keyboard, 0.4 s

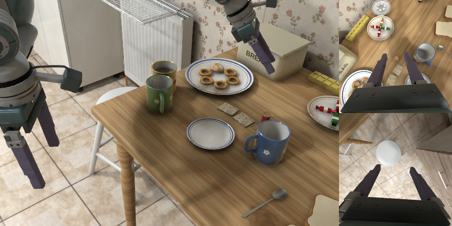R -197 433 413, 8 100 3, -1 3 -100, 80. L 275 483 819, 58 80 -14, -24 0 -97, 46. Camera 1438, 1 62 78, 100 -2 0

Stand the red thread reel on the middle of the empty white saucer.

R> f16 L> f16
